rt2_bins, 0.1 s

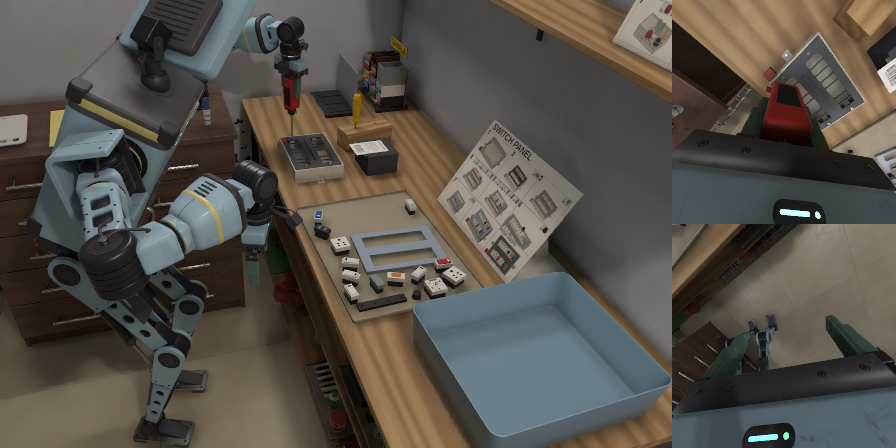R 402 -333 194, 0 0 -100, 0 -100 0, 110. L 386 520 220, 0 1 -100, 78 -62 0, 42. Base. Camera 581 -1320 1027, -1 81 -59, 100 4 4

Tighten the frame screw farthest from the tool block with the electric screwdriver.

0 128 128 128 128 128 128 0 130 122 132 128 128 128 181 128 128 128
